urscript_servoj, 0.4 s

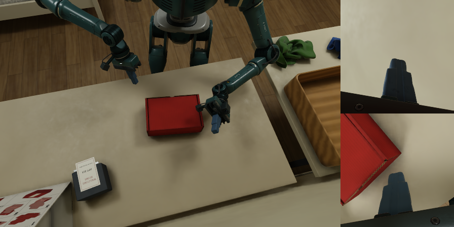R joints 97 67 -105 134 -106 59 -86, 389 -180 158, 31 29 -91, -33 -86 -39, 0. L joints 33 37 -55 98 -76 -41 -20, 604 150 229, 92 -19 36, 39 66 -65, 0. Torso joints 385. Base. Camera 831 0 896, -38 -2 -92, -8 100 1
servoj([1.6879, 1.1612, -1.8388, 2.3344, -1.8540, 1.0275, -1.4982]) # right
rq_move(255) # right
servoj([0.5744, 0.6385, -0.9638, 1.7163, -1.3262, -0.7179, -0.3503]) # left
rq_move(255) # left
set_torso([0.385])
set_base([0.000, 0.000, 0.0000])

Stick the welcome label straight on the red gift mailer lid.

servoj([1.6890, 1.1598, -1.8384, 2.3336, -1.8522, 1.0300, -1.4996]) # right
servoj([0.5456, 0.3862, -0.8292, 1.6307, -0.9789, -0.9073, -0.4046]) # left
set_base([0.000, 0.000, -0.0001])
